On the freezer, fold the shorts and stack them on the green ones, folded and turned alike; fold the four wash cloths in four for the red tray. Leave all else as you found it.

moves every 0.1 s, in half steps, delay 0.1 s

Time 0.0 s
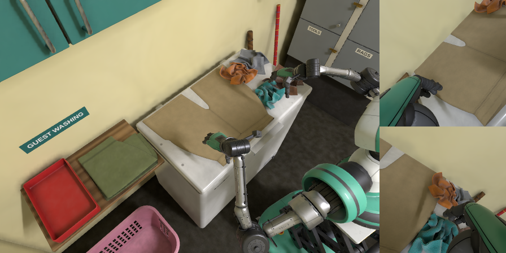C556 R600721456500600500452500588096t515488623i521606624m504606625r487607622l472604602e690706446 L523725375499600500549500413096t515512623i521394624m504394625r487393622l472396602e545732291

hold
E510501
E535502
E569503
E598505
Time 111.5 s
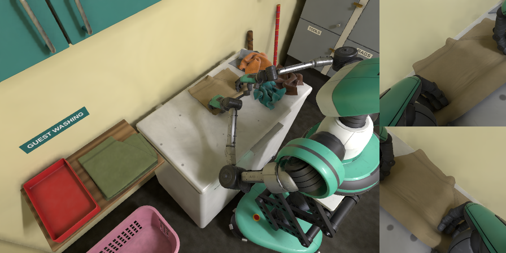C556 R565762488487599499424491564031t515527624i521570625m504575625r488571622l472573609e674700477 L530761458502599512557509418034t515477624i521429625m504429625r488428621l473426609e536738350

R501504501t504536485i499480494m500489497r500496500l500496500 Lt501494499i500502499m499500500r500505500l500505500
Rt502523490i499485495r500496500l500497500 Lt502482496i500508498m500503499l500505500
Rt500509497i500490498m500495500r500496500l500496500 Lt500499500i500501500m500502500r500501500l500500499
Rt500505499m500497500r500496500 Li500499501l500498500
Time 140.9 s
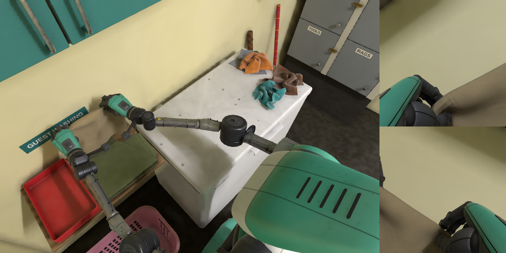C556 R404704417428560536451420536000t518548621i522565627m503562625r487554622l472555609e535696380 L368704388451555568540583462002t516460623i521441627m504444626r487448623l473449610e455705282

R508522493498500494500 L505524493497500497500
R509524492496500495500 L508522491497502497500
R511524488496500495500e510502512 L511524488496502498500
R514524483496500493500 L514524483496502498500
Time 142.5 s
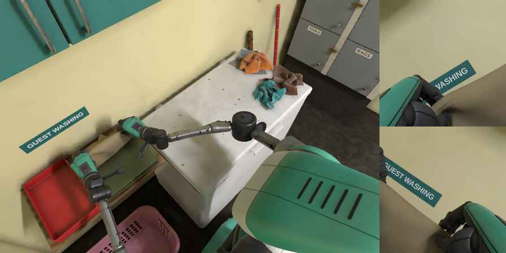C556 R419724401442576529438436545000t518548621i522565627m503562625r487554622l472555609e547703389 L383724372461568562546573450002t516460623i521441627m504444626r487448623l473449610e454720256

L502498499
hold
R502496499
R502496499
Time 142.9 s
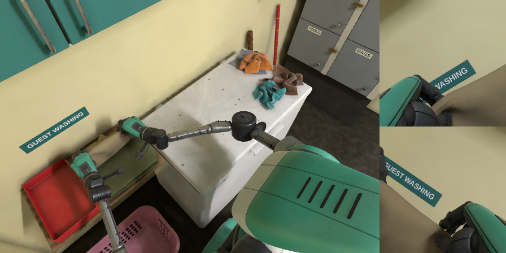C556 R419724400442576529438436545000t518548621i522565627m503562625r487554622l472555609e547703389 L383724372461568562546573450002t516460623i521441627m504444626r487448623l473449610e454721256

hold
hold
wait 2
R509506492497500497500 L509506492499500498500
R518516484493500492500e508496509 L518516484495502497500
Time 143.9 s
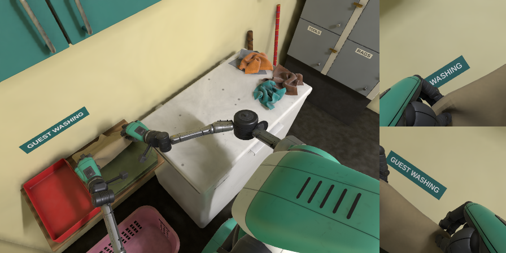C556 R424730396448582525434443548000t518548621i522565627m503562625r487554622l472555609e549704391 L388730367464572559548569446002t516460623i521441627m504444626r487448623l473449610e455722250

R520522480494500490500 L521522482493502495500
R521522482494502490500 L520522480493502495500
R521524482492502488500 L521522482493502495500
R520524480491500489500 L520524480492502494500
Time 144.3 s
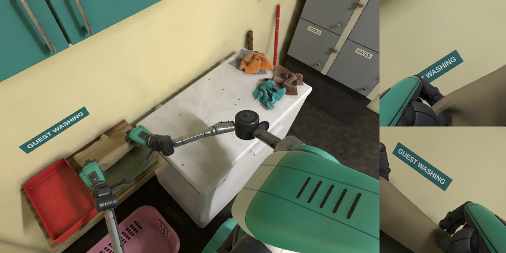C556 R429735391455587521430451552000t518548621i522565627m503562625r487554622l472555609e551705392 L393735363467576556549565442002t516460623i521441627m504444626r487448623l473449610e455723245

R520524480492500491500e505500503 L520524480492502494500
R521524479494502490500e503498503 L520524480492502494500
R521524479492502488500 L521524482492502494500
R520524480492502488500 L520526480492502494500
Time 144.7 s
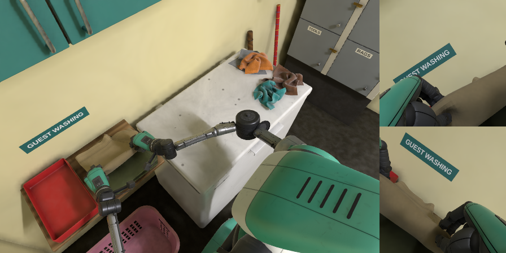C556 R433741387461591516427459555000t518548621i522565627m503562625r487554622l472555609e551706392 L397741359471581552551559437002t516460623i521441627m504444626r487448623l473449610e456723240

R520524480492502488500 L520526480492502494500
R520526480491502487500 L520528480492502494500
R519528479491502487500 L520528480491502492500
R519526479492504488500 L518526481491504492500
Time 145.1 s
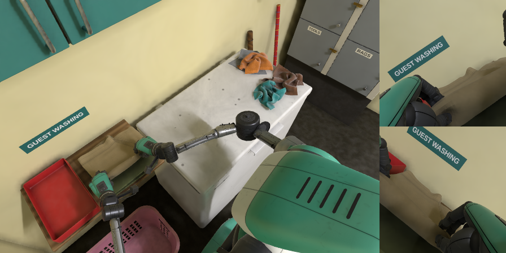C556 R437747383470595511425469558000t518548621i522564627m503562625r487554622l472555609e551707392 L401747355476585547553552433002t516460623i521441627m504444625r487448623l473449610e456722236

R512516487 L511516488
R505504496497500497500
hold
hold
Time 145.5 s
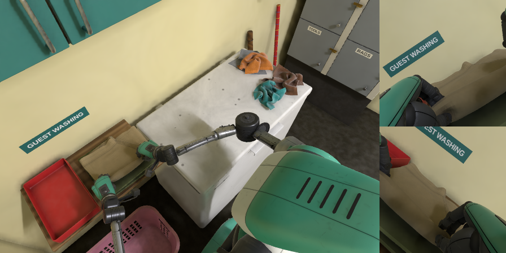C556 R439749381473596509424473559000t518548621i522564627m503561625r487554622l472555609e551708391 L403749353478586546553550431002t516460623i521441626m504444625r487448623l473449610e456721235

R502498499
hold
R503504497501502502500 L503502497498498501500
R508512493503502503500 L508508493
R509516489504500505500 L509512492
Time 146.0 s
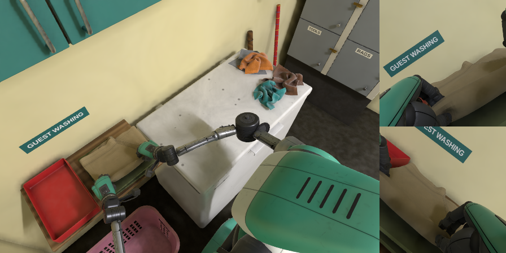C556 R439751380472595510425472560000t518548621i522564627m503561625r487554622l472555609e552709391 L403750352477586545553550431002t516460623i521441626m504444625r487448623l473449610e457722234

R509514492 L506510492
R508510493503500503500t502528483i497471488m501488495 L505508493t504463479i498526488m501512494r500502499
Rt500514493i498479493m501491497r500501500l500502500 Lt502477490i499517493m500507496r500499499l499496500
Rt498496501i498489497m501494499r500503499l500504500 L502502499t499496499i499506498m500501499r500496499l500493500
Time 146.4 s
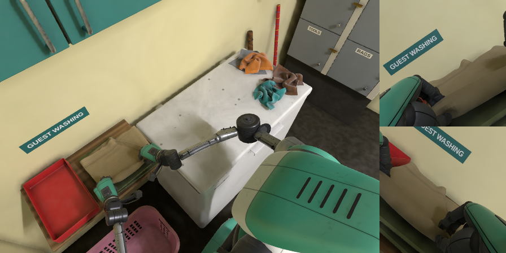C556 R441752379470594513426468559001t518547622i523564627m503561625r487554622l472556609e553711391 L404752351477586545553550432003t517461624i522442626m504444626r487447623l473448610e457723233

Rt497490503i498493498m501496500r500503499l500504500 Lt498503501i499501499m500499500r501495499
Rt496490503i498493498m501496500 Lr501496499l500495500
Rt497494501i499494498m501496499 Li500502499
Rt497494500i499498498m501500499r500504500l500503500 Lt499503499i500499498m500497499r500496500l500495500
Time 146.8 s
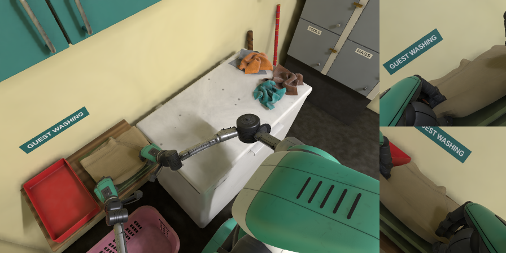C556 R441753379470595512426469559009t515534625i521558626m504558626r487557621l472559609e553711391 L404752351477586545553550431008t516465625i521441626m504442626r488442622l472441610e457723233

Ri499500499 Li500499499r500497500
Rm500502500 Lt499502499m500497499
Rt500501499i500502500m499502500 Li500499500m500499500
Rt501500500i501505501m499504501r500503500l500503500 Lt499503500i500497501m500497501r500497500l500497500
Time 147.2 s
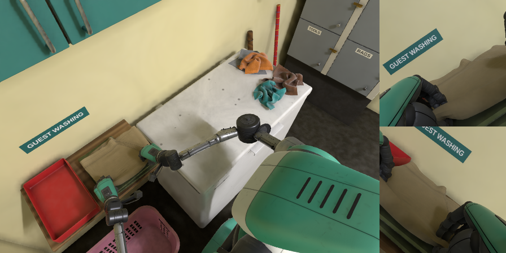C556 R441753379470595512426469559014t514530625i520558624m504559625r487561621l472562609e553711391 L404752351477586545553550431014t515468624i521440625m504439625r488439622l473437610e457723233

Rt501501500m500504500 Lm500498501
Rt501497500i500506501m500506500r500505500l500506500 Lt500505499i500495500m500496500r500495500l500495500
R500498500i500504500m500504500 L500498500t500503500m500497500
Lt501501500
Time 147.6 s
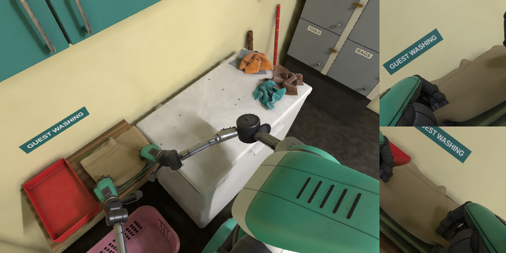C556 R441753379470595512426469559022t515528625i521565625m504565625r487566621l472568609e553711391 L404752351477586545553550431022t514473624i521435625m504435625r488434622l473432610e457723233

R500498500
Rt500497500i500503500m500503500r500503500l500503500 Lt501502500i500497500m500497500r500497500l500497500
R500498500 L500498500
Lm500497500
hold
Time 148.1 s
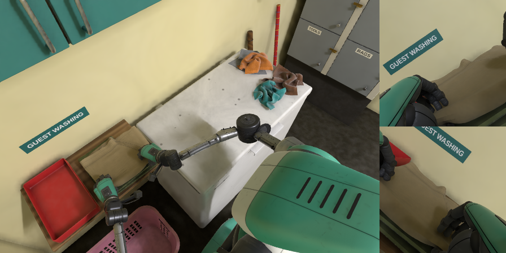C556 R441752379470595512426469559028t515525624i521568625m504568625r487569621l472571609e553711391 L404752351477586545553550431028t515475624i521432625m504432625r488431622l473429610e457723233

R500498500t500497500i500503500m500503500r500503500l500503500 L502498499t500503500i500497500m500497500r500497500l500497500
L502496499m500497500
R500496500t500495500i500505500m500505500r500504500l500504500 L500496500t500505500i500495500m500495500r500495500l500495500
R502496499r500504500l500504500 L500494500
R502496499
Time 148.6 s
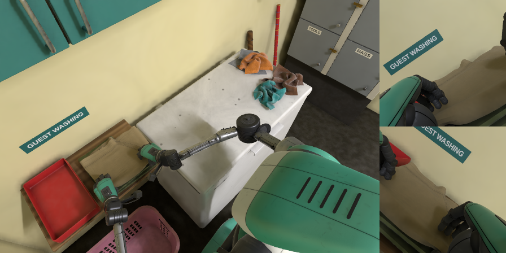C556 R441752379470595512426469559036t515521624i521573625m504573625r487573621l472575609e553710391 L404751351477586545553550431036t515479624i521427625m504427625r488427622l473425610e457722233

hold
hold
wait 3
R500500503 L501498502
hold
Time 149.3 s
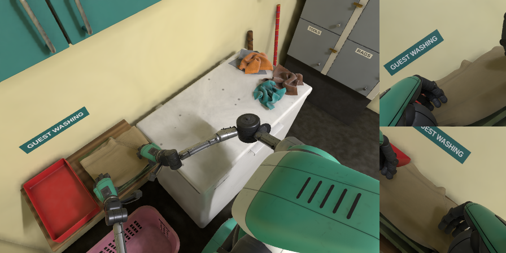C556 R441752379470595512426469559039t515520624i521574625m504574625r487575621l472577609e553710391 L404751351477586545553550431039t515480624i521426625m504426625r488425622l473424610e457722233

hold
hold
R506486495499500498500t500497500i500503500m500503500r500502500l500502500e500486506 L506486495t500503500i500497500m500497500r500497500l500497500
R511470491497500497500t500498500i500502500m500502500 L511472488499500498500
R513460491496500495500t500495500i500505500m500505500r500504500l500504500 L515468484496500498500t500505500i500495500m500495500r500495500l500495499
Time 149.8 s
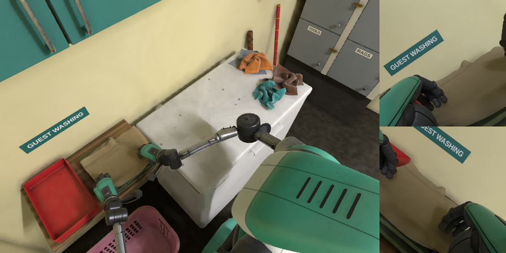C556 R441751379470595512426469559040t515519624i521575625m504575625r487576621l472578609e553709392 L405750351477586545553550431041t515481624i521425625m504425625r488425622l473423610e457722233

R515462493496500495500t501498500i500502500m500502500r500502500l500502500 L515468484495500497500t500503500i500498500m500498500r500498500l500497499
R516464497496500495500t501496500i500504500m500504500r500504500l500504500 L517468486496502495500t500503500i500497500m500497500r500497500l500497500
R518466500496500495500t500498500i500502500m500502500r500502500l500502500 L518470484496502495500r500498500l500498500
R524466503498500494500t500496500i500503500m500503500r500503500l500503500 L521470484495500497500
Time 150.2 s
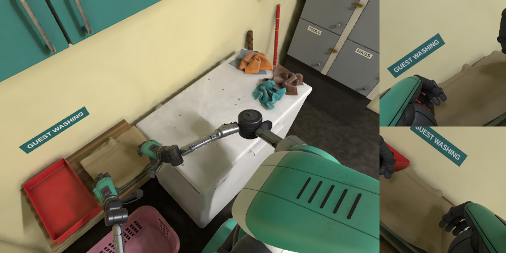C556 R445742377474596509425474560050t515515624i521579625m504579625r487580621l472582609e555705394 L409742347480588542554546430050t515486624i521421625m504420625r488420622l472418609e456717228

R532464507498500494500t500498500 L521470484495500497500t500502500i500498500m500499500r500498500l500499500
R539466511496500495500t500497500i500503500m500503500r500503500l500503500 L524470485493500495500m500499500r500499500
R544468514496500495500e532478522 L527472485490500495500m500499500r500499500l500499500e494474490
R551466519496500493500t500497500i500503500m500502500r501503500l501502500 L529472488490500495500m500499500
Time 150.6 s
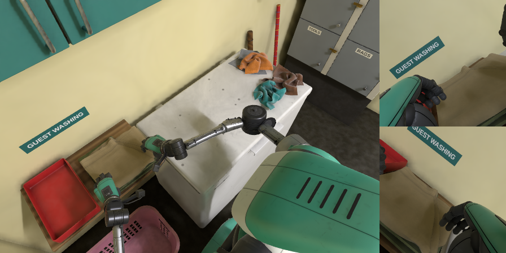C556 R452735379477597507424478561056t515512624i521582625m504582625r487583621l472585609e560702398 L414736344482591538556541428054t515487624i521419625m504419625r488418622l472416609e455713225

R555466524496500493500m500502500 L531472487492500494500t500501500i500499500m500499500r500499500l500499500
R561468524496500493500t500497500i500502500m500503500r500503500l500501500 L532472485490500495500m500499500
R565468529498500494500i500502500l500502500 L534472487490500495500t500502500i500499500m500498500r500498500l500499500
R571468533498500494500t500497500i500502500m500502500r500502500l500500501 L536472487490500495500i500499500m500499500
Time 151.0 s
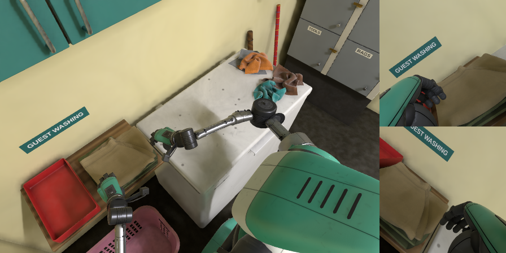C556 R465728384481598504423483561061t515509625i521585625m504585625r488586621l473587609e571698403 L420731341485594532557534425055t515488624i521418625m504418625r488418622l472415609e454709224

R577468537496500493500i500503500m500502500r500502500l500503500 L538472489489500494500i500498500m500499500l500499500
R579468540496500493500t500498500m500502500r500502500e577474515 L541474489488500492500m500499500
R585470543496500493500t500497500i500503500m500503500r500503500l500503499 L542474487486500493500t500501500r500499500l500499500
R590470546496500493500 L544476486486500493500m500499500
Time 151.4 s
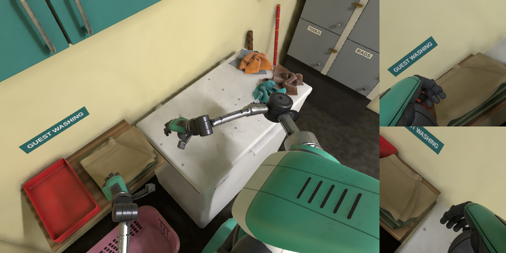C556 R481721392486599503422487562066t515506625i521588625m504588625r487588621l473589609e588693406 L429725338490597524559525423058t515490624i521416625m504417625r488416622l472414609e453707225

R587472546498500491500 L542478487488500495500
R555482529 L526486493492500497500
L509494498
R498500501
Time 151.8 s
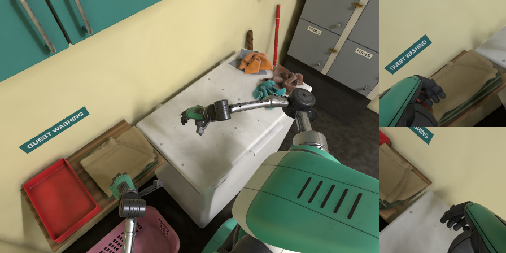C556 R496717399489599501422491562070t515504625i521589625m504589625r487590621l472592608e601691406 L436722335493598517560518422059t515490624i521416625m504416625r488416622l472414609e452706227

hold
hold
hold
hold
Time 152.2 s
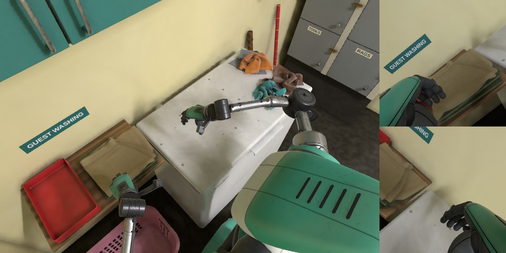C556 R496717399490599501422491562070t515504625i521589625m504589625r487590621l472592608e600691406 L436722335493598517560518422059t515490624i521416625m504416625r488416622l472414609e452706227

L501498502
hold
hold
hold
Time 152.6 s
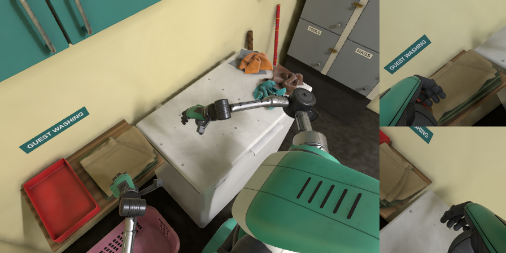C556 R496717399490599501422491562070t515504625i521589625m504589625r487590621l472592608e600691406 L436721336493598517560518422059t515490624i521416625m504416625r488416622l472414609e452706227

hold
B500497499
B499491499
B498485498
B498480497
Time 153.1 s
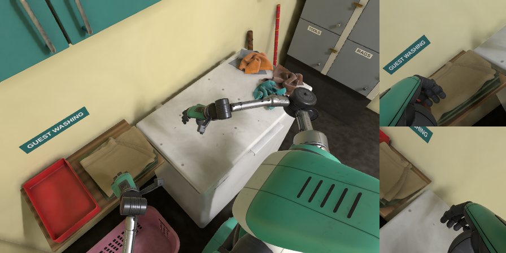C556 R498717401490600502422491562070t515504625i521589625m504589625r488590621l472592608e603691408 L438722338493598517560518422059t515490624i521416625m504416625r488416622l472414609e454706230

R505500503 L505498503 B497474496
B496468496
B496463495
B496459494
